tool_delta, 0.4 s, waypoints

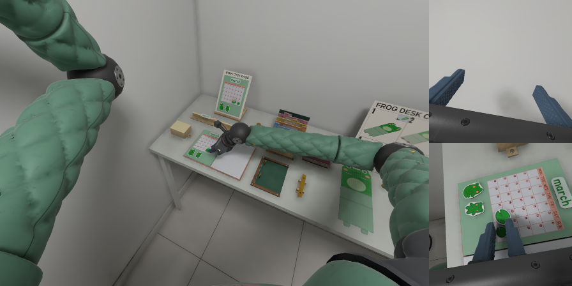R -11 709 608, -54 79 28, 47 1 88, 17. L -457 -250 240, -85 -32 42, 14 62 77, 110. Base. Head -12 47. Camera 748, 0 74 67, 100 0 0

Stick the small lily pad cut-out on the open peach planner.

R491501511500500499497 B500500500
